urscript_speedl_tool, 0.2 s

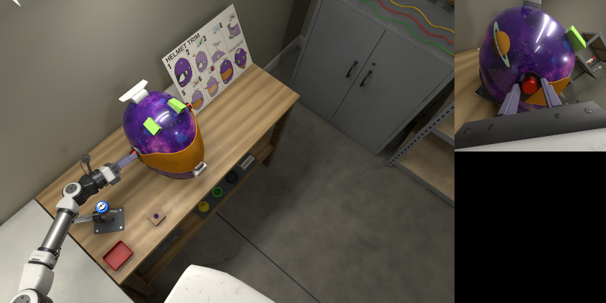R -277 1149 542, 73 8 68, 44 -81 -38, 43. Base. Camera 2083, 5 89 44, 100 -5 0

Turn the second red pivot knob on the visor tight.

speedl(in_tool([0.001, -0.001, -0.002, -0.02, -0.01, -2.03]), a=5)
rq_move(156)
set_base([0.000, 0.000, 0.00])
